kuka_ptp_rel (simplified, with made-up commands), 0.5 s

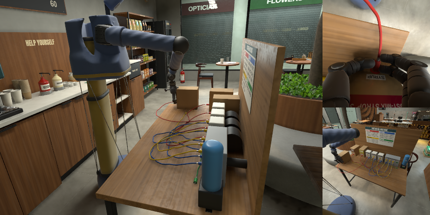R joints 82 15 -118 110 -61 -25 99, 586 47 42, 12 6 -99, 13 99 7, 9, tips 0 -14 155, 15 17 157, -15 17 157. Torso joints 914. Base. Camera 543 -1743 637, -5 94 -34, 100 4 -5

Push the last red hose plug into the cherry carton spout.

PTP_REL {A1 0.40, A2 -3.29, A3 -0.69, A4 -1.25, A5 -4.40, A6 0.80, A7 3.11}
GRIP(25.1)
SET_thumb({thumb_x 0.0, thumb_y -19.4, thumb_z 9.1})
SET_index({index_x 0.0, index_y 10.1, index_z 6.6})
SET_middle({middle_x 0.0, middle_y 11.0, middle_z 7.3})
